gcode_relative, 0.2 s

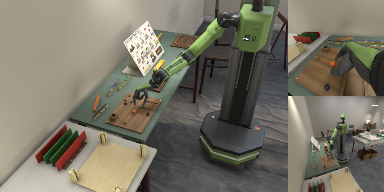R 630 -529 62, 64 6 -77, 11 -99 2, 22, tips 15 21 124, 15 73 125, 6 43 74, -10 40 66. Base. Camera 1782 111 1131, -70 -37 -61, -43 90 -5

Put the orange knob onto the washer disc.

G91 G1 X-0.5 Y-1.1 Z0.2 A-0.1 B-0.1 C-0.1 S22.0
